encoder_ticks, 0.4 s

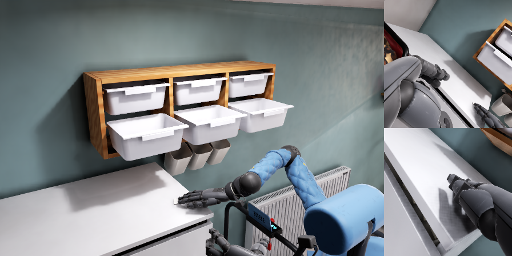R joints 149 56 -116 130 71 -73 86, 495 -226 1177, 29 5 -96, 95 -15 28, 28, tips 58 103 74, 33 143 97, 6 153 102, -22 144 97. L joints 94 43 -16 137 82 -89 126, 347 111 1373, 16 -95 -27, -99 -16 -2, 96, tips 17 13 122, 29 -106 124, 6 -107 125, -18 -107 121. Torso joints 330. Camera 318 675 1827, 22 -92 -32, -97 -24 0
3745,2681,728,3528,2856,1218,3030,28,58,103,74,33,143,97,6,153,102,-22,144,97,3116,2540,1862,3612,2985,1037,3481,96,17,13,122,29,-106,124,6,-107,125,-18,-107,121,330

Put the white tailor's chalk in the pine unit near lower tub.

3778,2663,783,3394,3031,1216,2865,27,57,103,74,34,143,97,6,152,102,-22,144,97,3115,2540,1862,3613,2985,1037,3481,96,17,13,122,29,-106,124,6,-107,125,-18,-107,121,330
